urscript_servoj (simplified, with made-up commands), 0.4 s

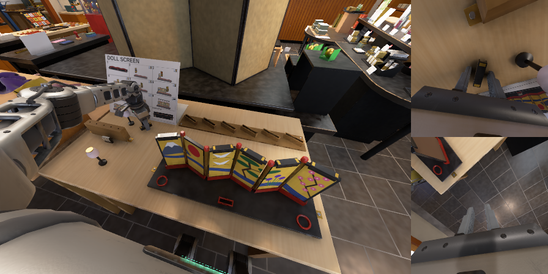R joints 132 78 -123 100 -80 97 -45, 390 -430 262, 0 0 -100, 91 -42 0, 24. L joints 74 44 -97 39 -83 69 141, 533 465 12, 0 0 -100, 55 84 0, 37. Torso joints 393. Base. Head 16 48. Camera 116 22 505, 64 18 -74, 28 -96 0
right: servoj([2.3096, 1.3580, -2.1483, 1.7422, -1.4036, 1.6964, -0.7919])
right: rq_move(199)
left: servoj([1.2841, 0.7759, -1.6930, 0.6790, -1.4468, 1.2088, 2.4532])
left: rq_move(169)
set_torso([0.393])
set_base([0.000, 0.000, 0.0000])
set_head([0.2787, 0.8369])

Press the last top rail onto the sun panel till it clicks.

right: rq_move(197)
left: servoj([1.2852, 0.7766, -1.6932, 0.6806, -1.4471, 1.2095, 2.4542])
left: rq_move(255)
